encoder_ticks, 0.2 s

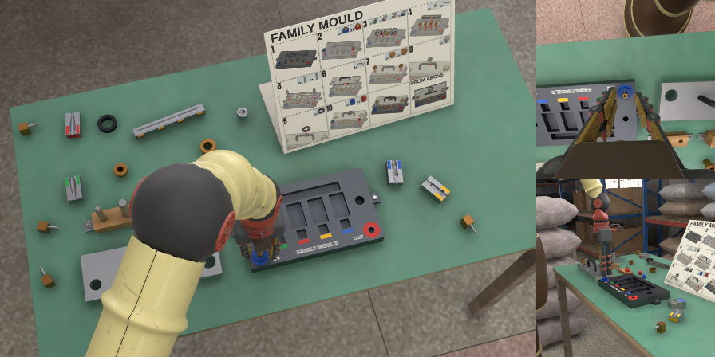R joints 57 15 39 104 -1 21 145, 277 -389 78, 0 -1 -100, 36 93 -1, 35. Torso joints 284. Base. Camera -99 -149 1433, 33 -23 -91, -56 -83 1
2701,2222,2493,3233,2034,2286,3695,35,284,0,0,2048

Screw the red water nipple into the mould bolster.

2673,2215,2472,3225,2045,2327,3549,46,284,0,0,2048
